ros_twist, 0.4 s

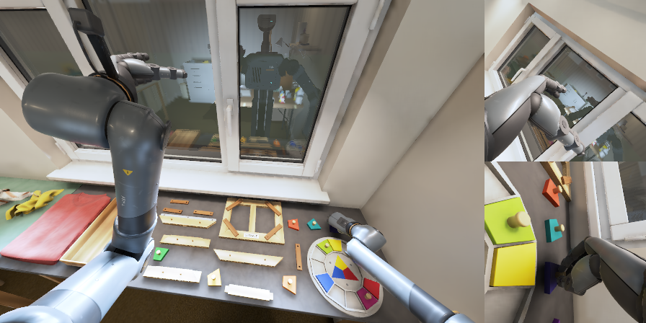R 552 -452 38, 37 -43 -82, 78 63 2, 6, tips 17 34 123, 24 56 124, 6 56 124, -13 40 62. L 544 183 705, 85 -52 -8, -52 -85 -10, 96, tips 17 13 122, 29 -106 123, 6 -107 125, -18 -107 121. Base. Camera 136 0 770, 78 1 -63, 1 -100 0

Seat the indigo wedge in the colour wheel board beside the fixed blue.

right_twist: {linear: {x: -0.065, y: 0.027, z: 0.125}, angular: {x: 0.02, y: 0.02, z: -0.13}}
right_gripper: {position: 0.000}
right_thumb: {thumb_x: 0.000, thumb_y: -0.011, thumb_z: 0.005}
right_index: {index_x: 0.001, index_y: 0.000, index_z: 0.002}
right_middle: {middle_x: 0.000, middle_y: 0.005, middle_z: 0.003}
right_ring: {ring_x: 0.000, ring_y: 0.003, ring_z: -0.011}
left_twist: {linear: {x: 0.000, y: 0.000, z: 0.000}, angular: {x: 0.00, y: 0.00, z: 0.00}}
left_gripper: {position: 0.096}
left_thumb: {thumb_x: 0.000, thumb_y: 0.000, thumb_z: 0.000}
left_index: {index_x: 0.000, index_y: 0.000, index_z: 0.000}
left_middle: {middle_x: 0.000, middle_y: 0.000, middle_z: 0.000}
left_ring: {ring_x: 0.000, ring_y: 0.000, ring_z: 0.000}
cmd_vel: {linear: {x: 0.000, y: 0.000}, angular: {z: 0.000}}
